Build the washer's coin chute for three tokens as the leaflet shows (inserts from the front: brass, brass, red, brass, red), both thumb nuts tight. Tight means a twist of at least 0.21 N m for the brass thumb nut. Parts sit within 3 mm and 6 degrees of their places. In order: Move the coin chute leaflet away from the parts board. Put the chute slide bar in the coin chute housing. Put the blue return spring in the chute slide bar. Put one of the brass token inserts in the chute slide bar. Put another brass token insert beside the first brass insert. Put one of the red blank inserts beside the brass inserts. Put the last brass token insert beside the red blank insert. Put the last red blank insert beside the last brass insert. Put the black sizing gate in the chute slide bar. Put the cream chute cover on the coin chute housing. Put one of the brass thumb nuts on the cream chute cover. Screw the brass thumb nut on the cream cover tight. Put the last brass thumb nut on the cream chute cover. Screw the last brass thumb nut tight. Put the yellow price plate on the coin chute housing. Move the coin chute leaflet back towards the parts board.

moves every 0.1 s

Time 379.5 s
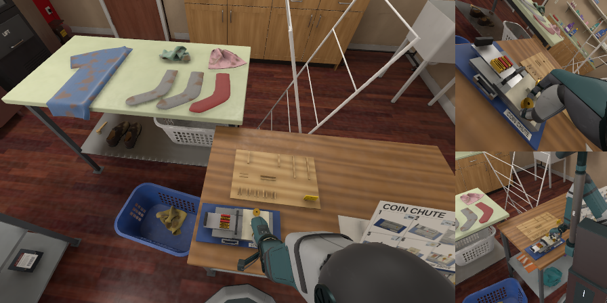C555 R521687294500600500496500600016t514524625i515566626m507545571e527548249 E585555

Rt492499500i507501500
Rt487504500i513496500
Rt486508500i514493500
Rt491509499i509492499
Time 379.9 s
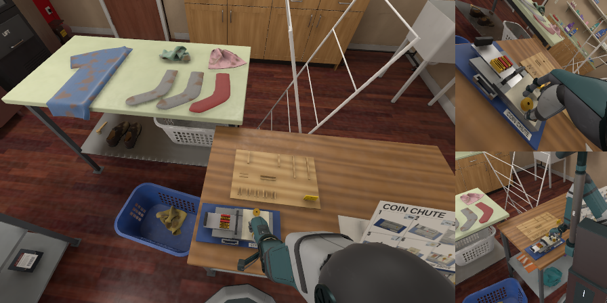C555 R521687294500600500496500600011t500527625i530562626m507545571e527548249 E585555

Rt500510499i501491498
Rt508513499i494488497
Rt511514498i492486496
R500500500t512509499i493490497
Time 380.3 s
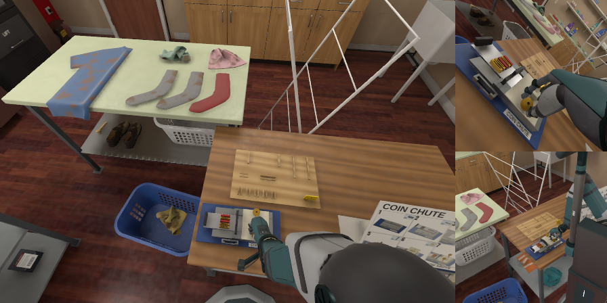C555 R521687294500600500496500600003t500533624i528556625m507545571e527548249 E585555

Rt512509499i494491497
Rt513509498i494491496
Rt513510498i494491496
Rt514511497i494490495
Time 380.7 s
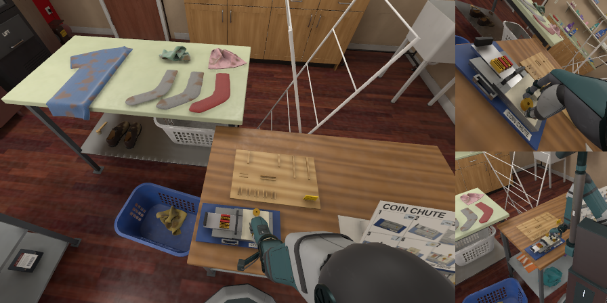C555 R521687294500600500496500600008t504529624i524559626m507545571e527548249 E585555

Rt514512496i494489495
Rt513513496
Rt512515496i496488496
Rt511516496
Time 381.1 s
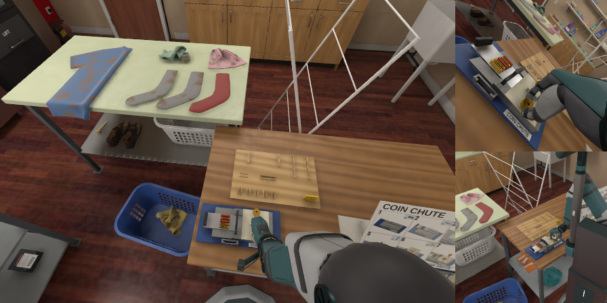C555 R521687294500600500496500600012t511526625i517563626m507545571e527548249 E585555

Rt504500500i497502500
Rt502497499i499504499
Rt499496499i500504499
Rt495498500i505502500
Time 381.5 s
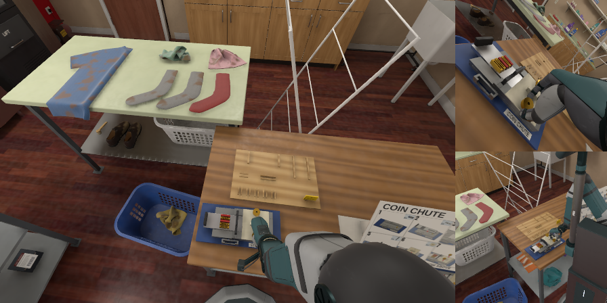C555 R521687294500600500496500600018t514523624i516567625m507545571e527548249 E585555

Rt489502500i511499500
Rt485506500i514494500
Rt488508500i512492500
Rt496509500i504491500
